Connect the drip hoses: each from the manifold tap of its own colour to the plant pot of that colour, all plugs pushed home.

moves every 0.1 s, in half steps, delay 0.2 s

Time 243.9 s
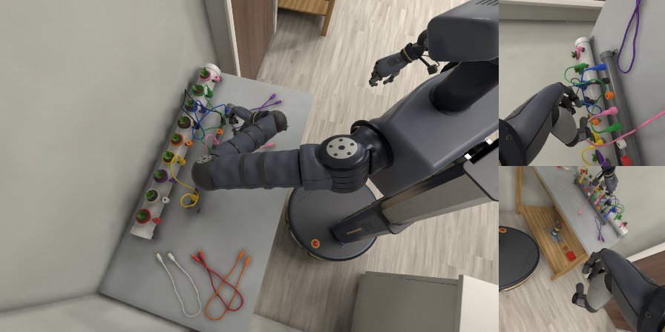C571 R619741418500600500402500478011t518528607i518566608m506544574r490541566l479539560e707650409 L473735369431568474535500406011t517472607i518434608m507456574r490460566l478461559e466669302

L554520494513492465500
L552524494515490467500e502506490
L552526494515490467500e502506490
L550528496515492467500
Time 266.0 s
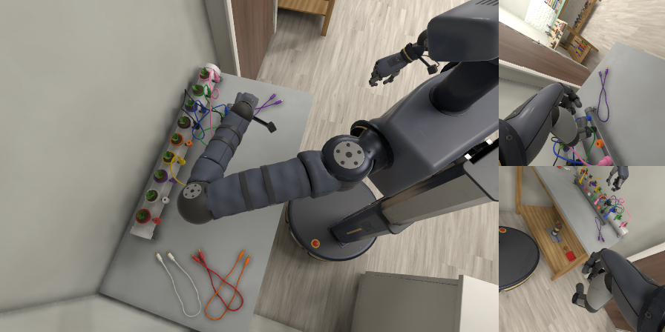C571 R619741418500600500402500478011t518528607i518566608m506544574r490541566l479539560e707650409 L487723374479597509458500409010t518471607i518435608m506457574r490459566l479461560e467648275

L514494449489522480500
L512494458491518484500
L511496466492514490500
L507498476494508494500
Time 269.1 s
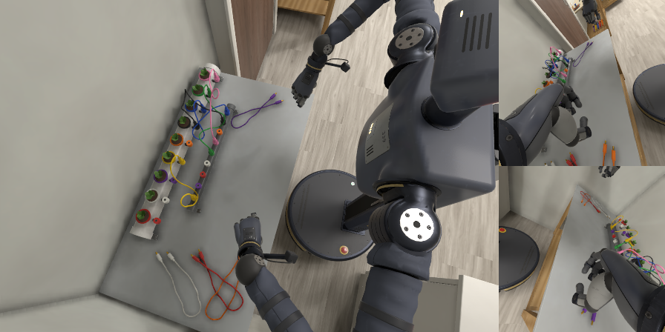C571 R539741398500600500448500414011t518528607i518566608m506544574r490541566l479539560e603651456 L496721265500600500516500401010t518471607i518435608m506457574r490459566l479461560e551648184

R502498502 L500500502 B500500541
B500500531
B500500521
B500500511
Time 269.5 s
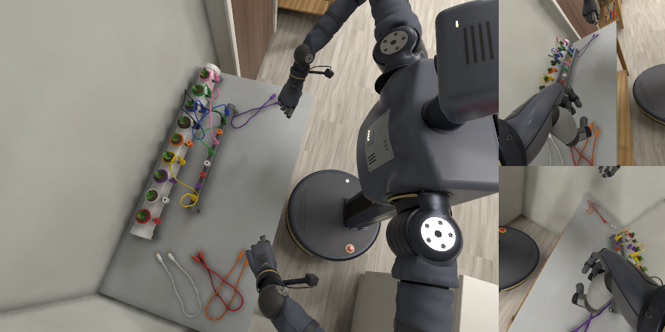C571 R529741389500600500461500408011t518528607i518566608m506544574r490541566l479539560e585650455 L504721250500600500530500404010t518471607i518435608m506457574r490459566l479461560e568648178

R500502502 L498500502
hold
hold
hold
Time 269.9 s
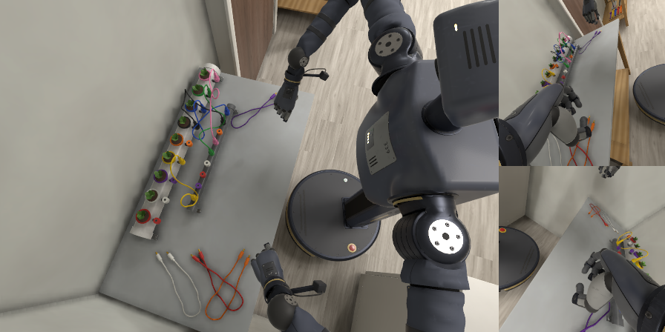C571 R527741387500600500464500407011t518528607i518566608m506544574r490541566l479539560e583650454 L506721248500600500532500405010t518471607i518435608m506457574r490459566l479461560e570648178

hold
R495508520500492500500t499492500i499508499
R490516544500482500500t497485504i497516504
R486524561500472500500t497482512i497522516
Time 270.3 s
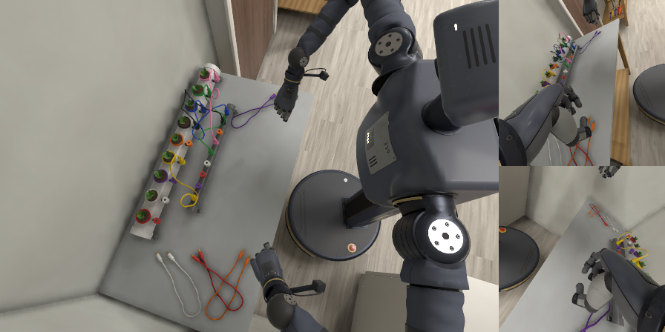C571 R526742388500600500465500406014t518526607i518567608m506544574r490541566l479539560e583650454 L506721248500600500532500405010t518471607i518435608m506457574r490459566l479461560e570648178

R484528563500464500500t498482516i498516516
R486528557500462500500t500487513i500508510
R488526550500462500500t501493506i501503503
R490528544500460500500t500498502
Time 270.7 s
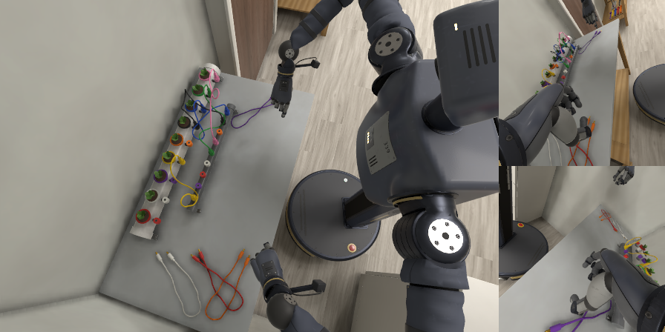C571 R523747401500600500488500401048t515504623i515590625m506544574r490541566l479539560e579653454 L506721248500600500532500405010t518471607i518435608m506457574r490459566l479461560e570648178

R490528540500460500500
R491530536500460500500
R493530532502462500500
R495532524502470500500
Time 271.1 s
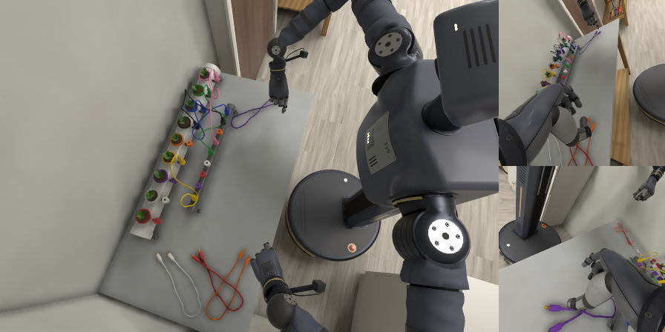C571 R521754410500600499518499402051t515502625i515592626m506544574r490541566l479539560e573659452 L506721248500600500532500405010t518471607i518435608m506457574r490459566l479461560e570648178

R495532518502480500500
R498528512500488500500
R500524506500496500500
R500516504
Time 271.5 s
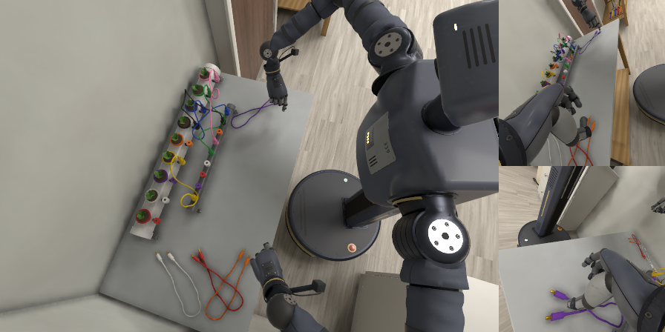C571 R520760414500600500534500406051t515502625i515592626m506544574r490541566l479539560e568664450 L506721248500600500532500405010t518471607i518435608m506457574r490459566l479461560e570648178

hold
R500502500
R500500498
hold
hold
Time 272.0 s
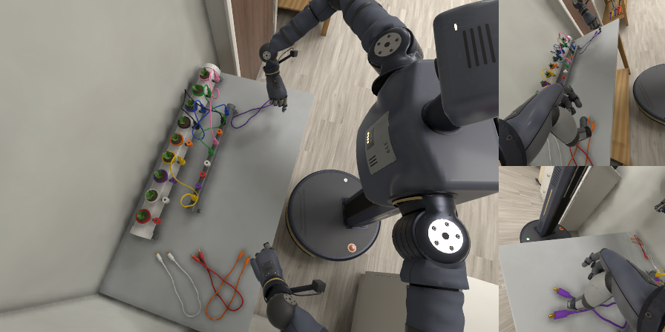C571 R520762414500600500534500406051t515502625i515592626m506544574r490541566l479539560e567665450 L506721248500600500532500405010t518471607i518435608m506457574r490459566l479461560e570648178

R500512498500496500500
R500526498500492500500
R500532498
R500530498e484512493
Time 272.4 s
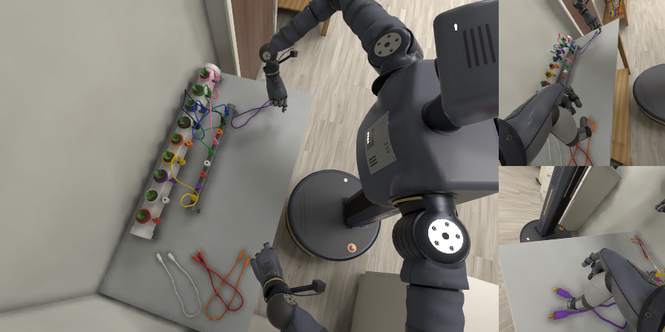C571 R520764414500600500536500407051t515502625i515592626m506544574r490541566l479539560e565666449 L506721248500600500532500405010t518471607i518435608m506457574r490459566l479461560e570648178

R502528500
R500524500
R500520500
R500514500
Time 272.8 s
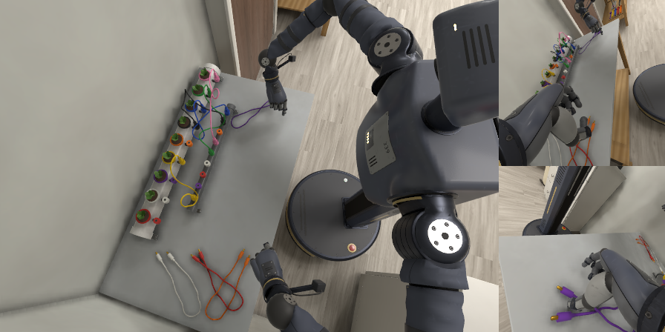C571 R520770414500600500537500407051t515502625i515592626m506544574r490541566l479539560e563669448 L506721248500600500532500405010t518471607i518435608m506457574r490459566l479461560e570648178

hold
hold
Rt500507500i500492500m500500499r500500499l500500499
Rt501520500i501479500m500500497r500500497l501501498
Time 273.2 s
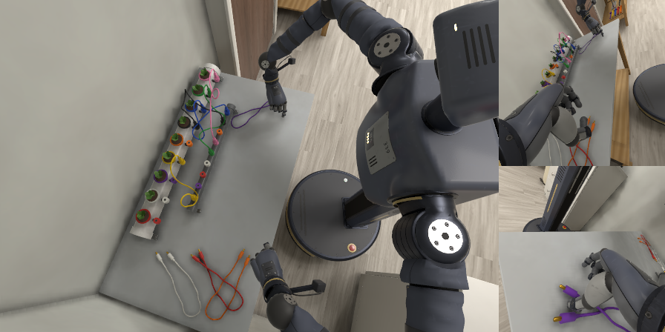C571 R520773414500600500537500407051t515502625i515592626m506544574r490541566l479539560e562670447 L506721248500600500532500405010t518471607i518435608m506457574r490459566l479461560e570648178

Rt502534497i502465496l501500497
R500504500t502534494i503467492m500500497r500500497l501501497
R500508500i502481491m500500497r500500497
R500510500t501510497i501495495m500500497r500500497l500500498
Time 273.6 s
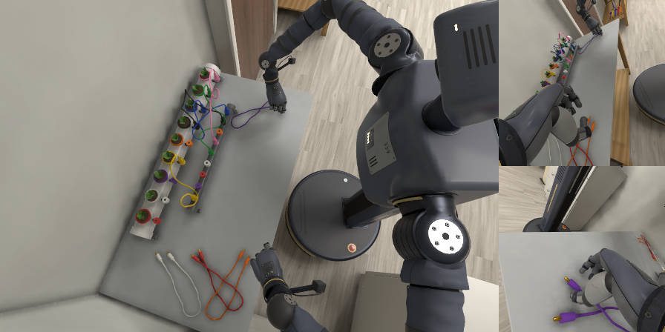C571 R520773414500600500537500407006t516531623i517559622m506544571r490541563l479539557e562670447 L506721248500600500532500405010t518471607i518435608m506457574r490459566l479461560e570648178

R500510500t500506498i500498497m500500497r500500497l500500498
R502512498m500500497l500500498
R502516498m500500497r500501497l500501498
R502520498t500504499i501497498m500500497l500501498
